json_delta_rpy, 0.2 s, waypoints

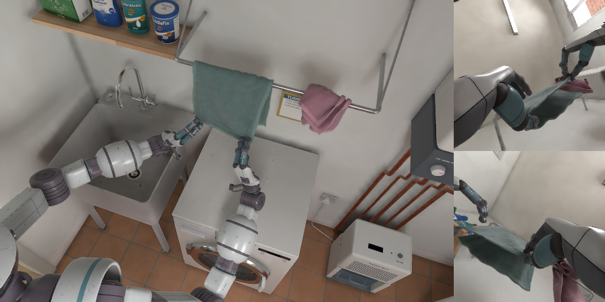R 634 -591 1256, 85 -7 52, -46 37 81, 0, tips 21 49 154, 31 67 156, 5 66 155. L 722 -402 1250, 47 -74 48, 76 6 -65, 58, tips 21 -19 153, 30 -97 155, 6 -97 155. Camera -98 -508 2265, 56 -1 -83, 3 -100 4

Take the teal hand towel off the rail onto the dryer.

{"right": {"position": {"x": 1.0, "y": 0.3, "z": 0.0}, "thumb": {"thumb_x": 4.0, "thumb_y": 30.6, "thumb_z": -12.5}, "index": {"index_x": -2.1, "index_y": -20.2, "index_z": -8.9}, "middle": {"middle_x": 1.2, "middle_y": -9.6, "middle_z": -5.0}}, "left": {"position": {"x": 1.9, "y": 0.0, "z": 11.3}, "rotation": {"roll": 0.1, "pitch": 0.1, "yaw": 0.1}, "thumb": {"thumb_x": -0.1, "thumb_y": 0.0, "thumb_z": 0.1}, "index": {"index_x": 0.0, "index_y": -0.1, "index_z": 0.0}, "middle": {"middle_x": 0.1, "middle_y": 0.6, "middle_z": -0.1}}}
